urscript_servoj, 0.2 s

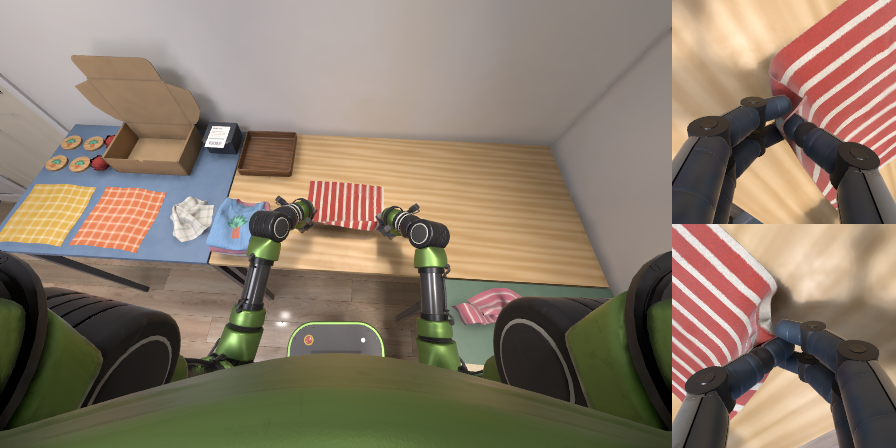R joints 1 -17 121 35 -59 130, 466 -159 72, 29 10 -95, -72 -63 -29, 0, tips 0 -1 142, 12 3 146, -12 -1 144. L joints -12 -12 120 24 -56 145, 481 91 87, 28 -11 -95, 71 -64 28, 0, tips 0 2 145, 12 -3 146, -12 -3 147. Torso joints 643. Base. Head 0 63. Camera 94 0 829, 45 0 -89, 0 -100 0
servoj([0.0199, -0.2890, 2.1153, 0.6176, -1.0286, 2.2776]) # right
rq_move(255) # right
set_thumb([0.000, -0.001, 0.142]) # right
set_index([0.012, 0.003, 0.146]) # right
set_middle([-0.012, -0.001, 0.144]) # right
servoj([-0.2087, -0.2159, 2.1003, 0.4247, -0.9812, 2.5292]) # left
rq_move(255) # left
set_thumb([0.000, 0.002, 0.145]) # left
set_index([0.012, -0.003, 0.146]) # left
set_middle([-0.012, -0.003, 0.147]) # left
set_torso([0.643])
set_base([0.000, 0.000, 0.0000])
set_head([0.0006, 1.0989])

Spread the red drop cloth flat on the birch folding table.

servoj([0.0117, -0.2157, 2.0913, 0.5745, -1.1008, 2.3546]) # right
set_thumb([0.000, 0.021, 0.128]) # right
set_index([0.012, -0.020, 0.133]) # right
set_middle([-0.012, -0.019, 0.133]) # right
servoj([-0.1839, -0.1062, 2.0454, 0.4302, -1.0878, 2.5549]) # left
set_thumb([0.000, -0.027, 0.126]) # left
set_index([0.012, 0.019, 0.133]) # left
set_middle([-0.012, 0.021, 0.133]) # left
